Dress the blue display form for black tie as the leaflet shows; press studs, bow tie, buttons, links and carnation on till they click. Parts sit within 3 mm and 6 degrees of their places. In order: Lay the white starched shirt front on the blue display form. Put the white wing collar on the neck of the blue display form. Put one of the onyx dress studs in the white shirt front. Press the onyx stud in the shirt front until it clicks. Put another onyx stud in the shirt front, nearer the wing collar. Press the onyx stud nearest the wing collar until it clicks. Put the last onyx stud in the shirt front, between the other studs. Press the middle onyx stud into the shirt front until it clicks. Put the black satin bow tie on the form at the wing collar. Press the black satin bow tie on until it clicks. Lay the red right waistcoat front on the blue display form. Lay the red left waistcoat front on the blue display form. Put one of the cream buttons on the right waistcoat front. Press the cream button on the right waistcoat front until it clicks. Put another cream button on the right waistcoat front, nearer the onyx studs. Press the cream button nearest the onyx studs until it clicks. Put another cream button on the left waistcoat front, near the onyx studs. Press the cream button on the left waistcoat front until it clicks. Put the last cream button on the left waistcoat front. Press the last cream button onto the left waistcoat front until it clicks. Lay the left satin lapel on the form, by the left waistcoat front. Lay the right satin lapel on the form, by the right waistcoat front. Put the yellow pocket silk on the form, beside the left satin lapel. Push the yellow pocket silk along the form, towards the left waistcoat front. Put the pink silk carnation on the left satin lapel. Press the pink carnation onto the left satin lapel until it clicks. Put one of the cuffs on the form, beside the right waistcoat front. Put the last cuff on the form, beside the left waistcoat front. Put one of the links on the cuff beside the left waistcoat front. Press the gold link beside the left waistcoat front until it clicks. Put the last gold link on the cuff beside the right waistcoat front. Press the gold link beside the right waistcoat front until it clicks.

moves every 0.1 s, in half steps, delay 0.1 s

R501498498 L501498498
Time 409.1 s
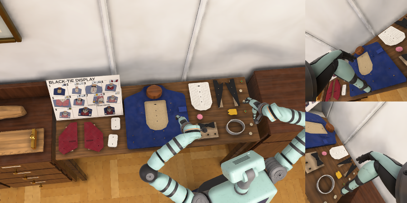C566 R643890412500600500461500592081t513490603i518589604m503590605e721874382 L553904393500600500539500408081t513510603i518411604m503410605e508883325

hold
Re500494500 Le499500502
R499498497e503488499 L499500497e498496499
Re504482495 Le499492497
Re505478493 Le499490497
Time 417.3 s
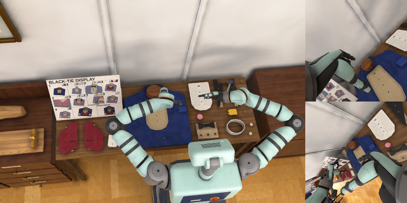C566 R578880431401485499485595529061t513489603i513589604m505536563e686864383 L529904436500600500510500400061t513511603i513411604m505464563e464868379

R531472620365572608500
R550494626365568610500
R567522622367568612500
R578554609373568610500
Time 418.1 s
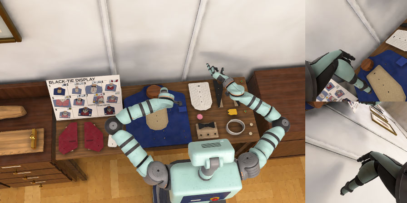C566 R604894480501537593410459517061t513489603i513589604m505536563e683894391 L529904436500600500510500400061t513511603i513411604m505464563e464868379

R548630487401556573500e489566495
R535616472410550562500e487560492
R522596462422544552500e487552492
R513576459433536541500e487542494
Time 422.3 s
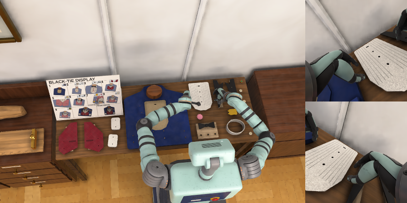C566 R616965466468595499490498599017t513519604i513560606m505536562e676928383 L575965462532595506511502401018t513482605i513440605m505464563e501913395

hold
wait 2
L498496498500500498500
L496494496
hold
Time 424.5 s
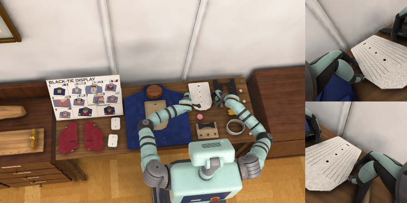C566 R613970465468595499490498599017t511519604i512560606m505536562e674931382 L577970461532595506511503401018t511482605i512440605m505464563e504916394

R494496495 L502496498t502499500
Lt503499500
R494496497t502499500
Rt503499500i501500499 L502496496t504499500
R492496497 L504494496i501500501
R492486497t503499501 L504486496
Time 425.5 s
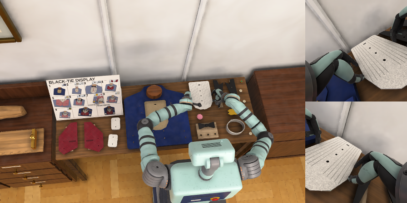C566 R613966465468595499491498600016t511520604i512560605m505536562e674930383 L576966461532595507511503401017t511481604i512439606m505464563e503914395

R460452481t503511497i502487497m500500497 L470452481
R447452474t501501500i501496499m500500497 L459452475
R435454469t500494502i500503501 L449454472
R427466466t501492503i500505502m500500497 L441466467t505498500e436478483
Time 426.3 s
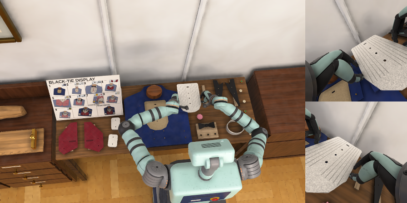C566 R589953454468595499491498600006t512527603i513554605m506537556e667929389 L553952450532595507512503401010t511476603i513445604m505464561e478906388

R420496461m500500503 L432496462t502498500i501503500m500500497
R420496461t502494501i500505501 L432496460t501505501i500496501
R420496459m500500502 L432498460t500508502i500494502m500500497
R418496459m500500502 L432498462t500508502i500494502
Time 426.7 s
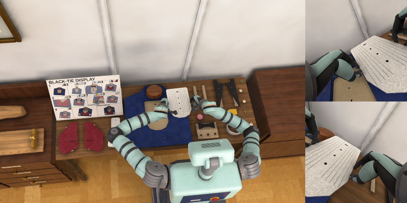C566 R573953447468595499491498600007t510526603i513554604m506537558e656932392 L536952442532595507512503401001t513470602i513450603m505464557e463904378

R420496461i500504501 L432498462t500507502i500495501
R422496461 L434498462t501506502i500496501m500500501
R426496463m500500501 L438498463t501505501i500496500m500500502
R432498464 L442496465t501505501i500496501m500500503
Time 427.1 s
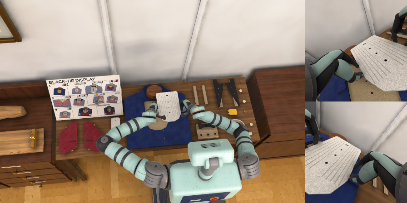C566 R557953439468595499491498600010t510524603i512556605m506537560e643935394 L520953434532595507512503401008t512475604i513445605m505464556e451900365

R435498467 L447496470
R441496469 L453498473m500500502e477470457
R447500472 L459502473m500500502
R460514477 L472512481
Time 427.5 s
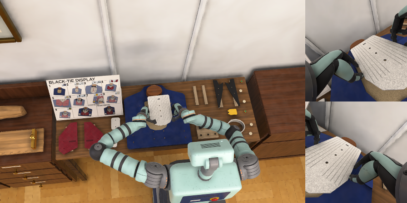C566 R544953433468595499491498600010t510524604i512557605m506536560e631936394 L507953428532595507512503401011t511476604i512443605m505464559e444894354

R476524485 L485524488
R487530490 L499530494m500500501
R494530495m500500501 L506530497
R496524496e502502498 L508524497
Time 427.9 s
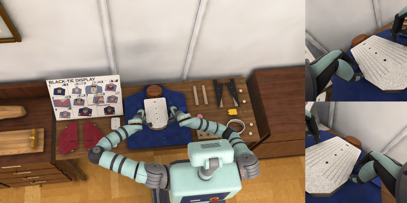C566 R540959431468595499491498600011t510524604i512557605m506536560e627938392 L503959426532595506512503401011t511477604i512443605m506464560e443894349

R497518494e502498500 L508518497t501504500
R498508496 L508510497
R496502496
hold
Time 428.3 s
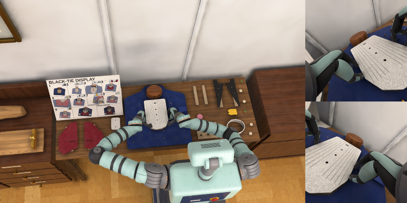C566 R540963431468595499491498600011t510524604i512557605m506536561e628938392 L503963426532595507512503401012t511478603i512443605m506464560e443897350

Lt502503501i501498500
Lm500499501
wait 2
R498500498496500500500 L510502501494502497500
R500504498490500499500 L510506503490504497500
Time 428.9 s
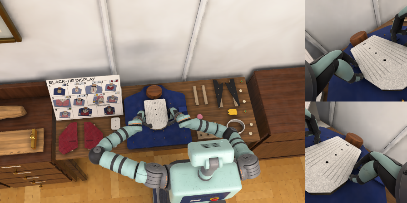C566 R540963431468595499491498600011t510524604i512557605m506536561e628938392 L503963426532595506512502401013t511478604i512442605m506463561e443897350

R500506498490500501500 L509508505492504499500
R498508500494500501500 L510508503494502499500
R498506498498500500500 L510506499
R496502496 L508502499
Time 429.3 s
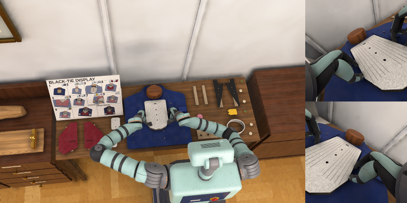C566 R540965431469595494492504600011t510523604i512557605m506536561e627938392 L504965427533595500510496401013t511478604i512442605m506463561e444897352

R496500496
L508498497
hold
hold
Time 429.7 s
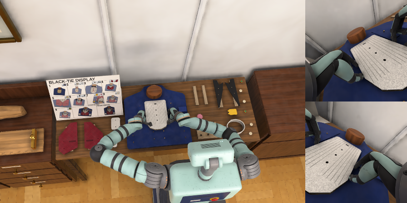C566 R540966431469595494492504600011t510523604i512557605m506536561e627939391 L504966427533595500510496401013t511478604i512442605m506463561e444898353

hold
R500496496 L506496499
R502496498 L502496498
R504498498 L500496500
R504498500 L498496500
R506496501 L498496500
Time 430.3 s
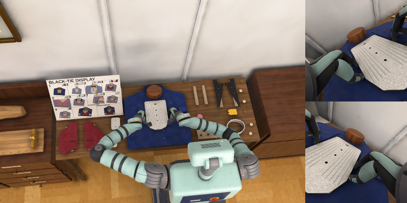C566 R541966431469595494492504600012t511522604i513558605m506536561e628939391 L503966427533594500510496401014t512479604i513442605m506463561e444898353

R508496501 L496496500
R508498499t501498500i500502500m499500501
L500496498t500501500m500500501
Ri500501500
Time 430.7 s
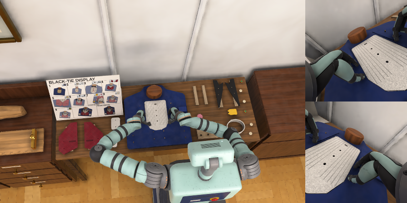C566 R542966432469595494492504600015t512520604i513559605m506536561e629939391 L502966428533594500510496401016t513480604i513441605m506463561e444897352

R502496498
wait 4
R504498498
L504496498
hold
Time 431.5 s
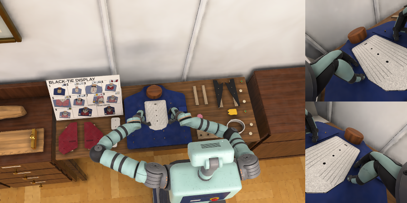C566 R542966432469595494492504600017t513519604i513560605m505536562e629939391 L502966428533594500510496401017t513481604i513441605m506463562e444897352

L504496498
hold
hold
R504482498 L502482496
R508468497500498500500 L508468497500502500500
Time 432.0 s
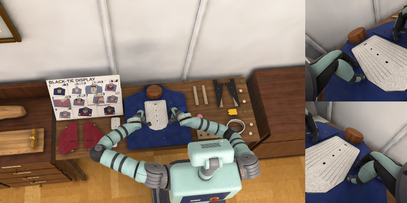C566 R542966432469595494492504600017t513519604i513560605m505536562e629939391 L503966428533594500510496401017t513481604i513441605m506463562e444897352

R528468497500490498500 L531470493500514502500
R551474496500482496500 L555482490501528506500
R571478494501474494500 L570488490501536506500
R583480493503468494500e588478506 L572490490501536506500
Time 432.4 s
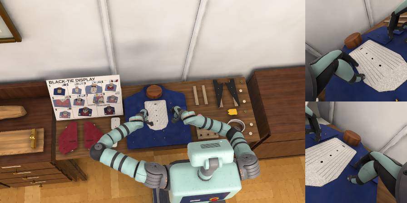C566 R548960431471595492485504599017t513519604i513560605m505536562e635937393 L509961426531595497499497400017t513481604i513441605m506463562e445895355

R587478494503466494500 L572490488501536506500
R591478494503466492500 L572488488501538506500
R591478492505466492500 L572490488503538506500e527498545
R589478492505466494500 L572490488504536504500
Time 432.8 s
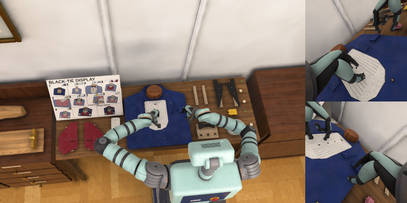C566 R567956430478597488461502592017t513519604i513560605m505536562e655932392 L524959424524596490471497404017t513481604i513441605m506463562e449896363

R589478492503466494500 L572490488504536504500
R591478492503466492500 L570490488504536504500
R591478492505464493500 L566490487504534504500
R591478492505464494500e569462461 L562490487504532504500
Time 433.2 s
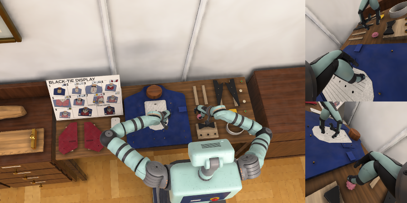C566 R584953429485598487442501581017t513519604i513560605m505536562e674924387 L538958422518598487449498414017t513481604i513441605m506463562e457896373

R591478492505466494500e563464457 L553490490504528502500
R590478490506466497500e557464456 L545492491504522502500
R590478490506466497500e551464455 L535494492502518502500
R589478492506466497500e543464457 L525496493502514500500
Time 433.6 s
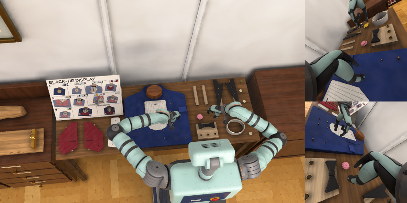C566 R607948427492599490420500561017t513519604i513560605m505536562e689916377 L551957420511598486429498429017t513481604i513441605m506463562e464897381

R589478494506466497500e537466458 L513496495
R585478492506468497500e531470461
R578480491504470496500
R571482492504472496500 L498496500500500500500
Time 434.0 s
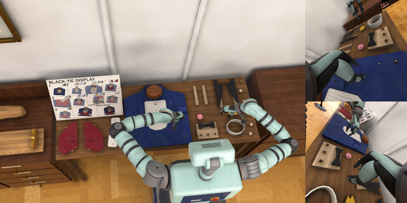C566 R627944426497600494408499539017t513519604i513560605m505536562e698908367 L555957419510599487425498434017t513481604i513441605m506463562e466897383

R563484495504476496500
R555486494504478498500 L498498498
R547488493504482498500
R539488494502486498500
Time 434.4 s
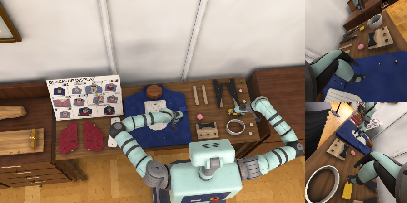C566 R641941424499600498402499520017t513519604i513560605m505536562e702904361 L555956420510599486425498434017t513481604i513441605m506463562e466897383

R531490495502488498500
R521492496502490498500
R510494497
hold
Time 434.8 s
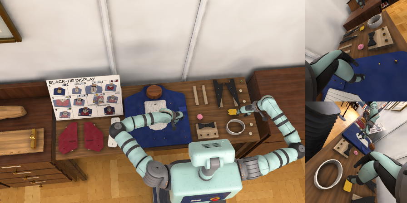C566 R648939424500600500401500511017t513519604i513560605m505536562e703902359 L555957419510599486425498434017t513481604i513441605m506463562e466897383

hold
hold
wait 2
R496498498 L494498497
hold
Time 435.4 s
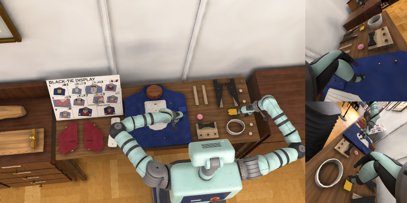C566 R649939424500600500401500511017t513519604i513560605m505536562e703901359 L555957419510599486425498434017t513481604i513441605m506463562e466897383

hold
hold
B500496500
B500485500
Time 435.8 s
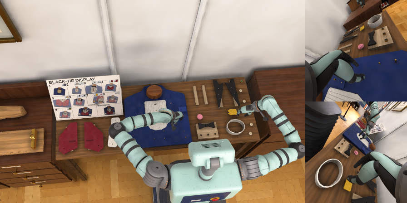C566 R648939424500600500401500511017t513519604i513560605m505536562e703901359 L554957419510599486425498434017t513481604i513441605m506463562e466897382

B500471501
B499458501
B499449500
B499445500
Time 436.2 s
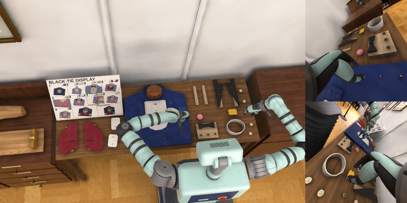C566 R658939425501600500401501510017t513519604i513560605m505536562e714901360 L564957420510599486425499434017t513481604i513441605m506463562e478897383

B500447501
B500454501
B499466501
R484492496 B500480500
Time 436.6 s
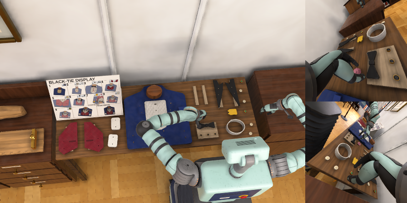C566 R685940428499600500401500510017t513519604i513560605m505536562e737901363 L591957423509599486425498434017t513481604i513441605m506463562e500897385

hold
hold
hold
hold
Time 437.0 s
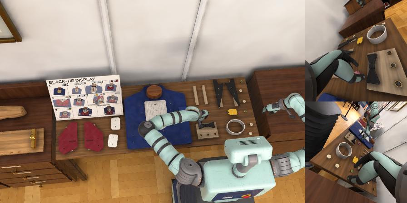C566 R686939428500600500401500510017t513519604i513560605m505536562e742901364 L592957423510599486425498434017t513481604i513441605m506463562e504897385

hold
hold
hold
hold
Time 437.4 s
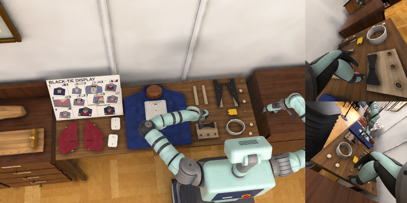C566 R687939428500600500401500510017t513519604i513560605m505536562e742901363 L594957423509599486425498434017t513481604i513441605m506463562e505897386

hold
Lt500502500i499497500
Lt500512502i499485500m499498510
Lt500529499i501467495m498480528
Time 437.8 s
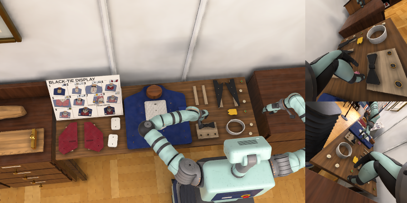C566 R687939428500600500401500510017t513519604i513560605m505536562e742901363 L593957423510599486425498434017t513481604i513440605m506463562e505897385

Lt499540491i502461490m496448533
Lt499536486i503467488m498436521
Lt499525486i504478488m500443502
Lt501513490
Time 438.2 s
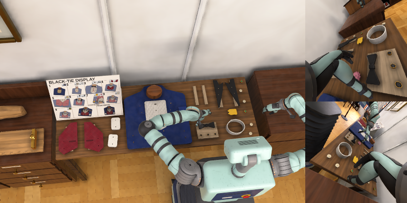C566 R687939428500600500401500510017t513519604i513560605m505536562e742901363 L593957423510599486425498434081t512522597i515398596m502411598e505897386

Lm501486494
Lt501502497i501498498
L506498497500504500500
L519498494502510500500
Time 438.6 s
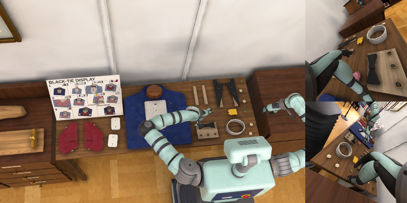C566 R687939428500600500401500510017t513519604i513560605m505536562e742901363 L593957423510599486425498434081t513531590i517390590m503389591e505897385

L535500492504518502500
L549502492504526502500
L557500491506530503500
L562500487506532501500
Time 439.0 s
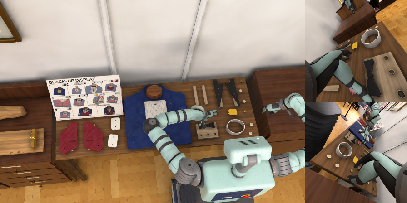C566 R687939428500600500401500510017t513519604i513560605m505536562e742901363 L602957422506599487415498447081t513531589i518390590m503389591e511898390

L562502487506532501500
L562502487506534501500
L562502487506534501500
L564502489506532501500
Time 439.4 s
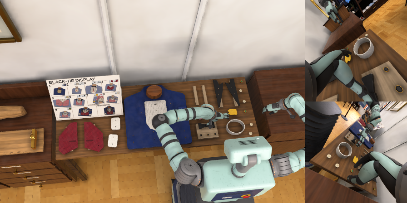C566 R687939428500600500401500510017t513519604i513560605m505536562e742901363 L615958420502599490406499467081t513531589i518390590m503389591e523900396

L564500487506532499500
L562500487508534499500
L560502489508532499500
L558502489506530499500
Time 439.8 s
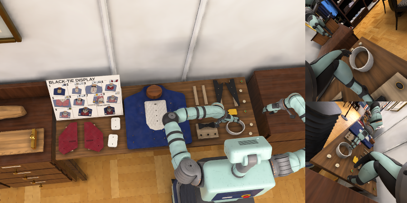C566 R687939428500600500401500510017t513519604i513560605m505536562e742901363 L629959418500600495400499492081t513531589i518390590m503389591e537902400

L554500488506528499500
L546500489504524498500
L535500492504520498500
L527498493504516498500
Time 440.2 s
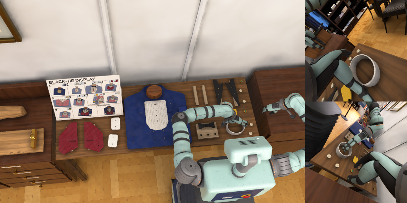C566 R687939428500600500401500510017t513519604i513560605m505536562e742901363 L642960416499600498401500516081t513531589i518390590m503389591e550905401

L517498494502510498500
L508498497
hold
L498496498502500500500
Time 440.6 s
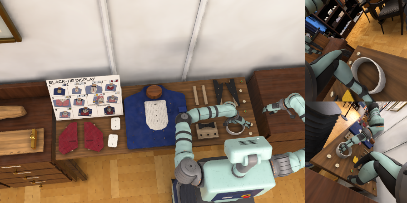C566 R687939428500600500401500510017t513519604i513560605m505536562e742901363 L646961415500600500402500522081t513531589i518390590m503389591e555907401

hold
hold
L498508498500502500500
L498520498
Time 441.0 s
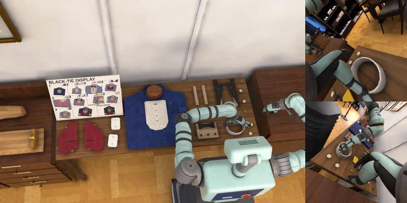C566 R687939428500600500401500510017t513519604i513560605m505536562e742901363 L646961415500600500403500522081t513531589i518390590m503389591e555906401

L498522498
L498520498
L498516498
L498510498
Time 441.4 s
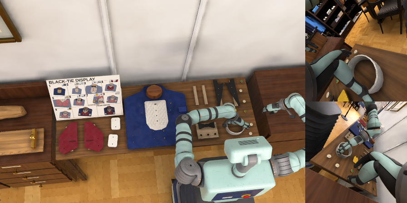C566 R687939428500600500401500510017t513519604i513560605m505536562e742901363 L646966415500600500403500523081t513531589i518390590m503389591e556910400

L498504498
L498500498
hold
hold
hold
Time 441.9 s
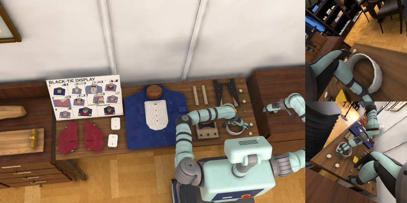C566 R687939428500600500401500510017t513519604i513560605m505536562e742901363 L646968415500600500403500523081t513531589i518390590m503389591e556911400

Lt500496504i500505504m500505504
hold
Lt500496504i500505504m500505504
Li500504504m500505504
Lt500498502i500504504m500505504
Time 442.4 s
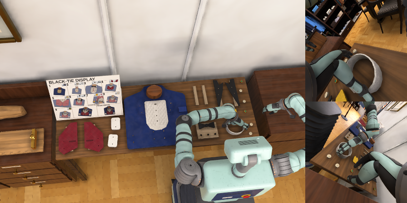C566 R687939428500600500401500510017t513519604i513560605m505536562e742901363 L646968415500600500403500523081t513527593i517395594m503394595e556911400

Li500505504m500505504
Lt500498502i500508505m500506504
Lt500497502i500508505m500506504
Lt500496502i500505503m500506503
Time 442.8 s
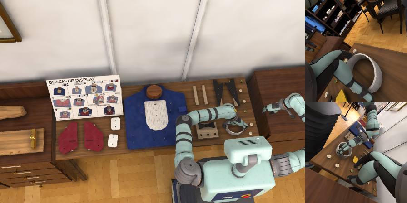C566 R687939428500600500401500510017t513519604i513560605m505536562e742901363 L646968415500600500403500523081t513525595i517401599m503400600e556911400

Lt500500499i500503501m500501500
Lt500496502i500505502m500501500
Lt500492504i500508503m500503500
Lt500488506i500509503m500504501
hold
Li500509503m500505501
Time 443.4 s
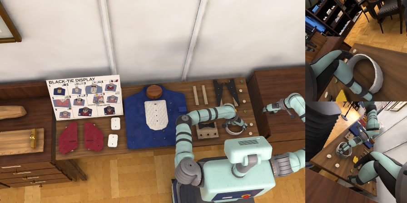C566 R687939428500600500401500510017t513519604i513560605m505536562e742901363 L646967415500600500403500523081t513523596i518403600m503402601e556911400

hold
L498492498i499510504
L498478496
L492464499500496498500
